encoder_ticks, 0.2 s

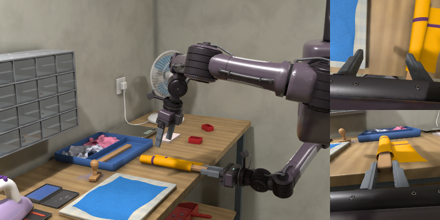R joints -2 25 -68 92 73 -1 -157, 460 -123 837, 100 -8 0, -8 -100 0, 27. L joints 99 2 -104 67 -74 0 -28, 592 -29 971, 26 -1 -97, -6 -100 0, 81. Torso joints 741. Base. Camera 75 1174 1405, 38 -89 -24, -92 -39 -1
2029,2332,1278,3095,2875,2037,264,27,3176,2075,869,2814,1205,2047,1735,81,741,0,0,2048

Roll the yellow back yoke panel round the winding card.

2022,2334,1274,3105,2882,2041,258,21,3176,2076,869,2815,1204,2047,1735,81,741,0,0,2048
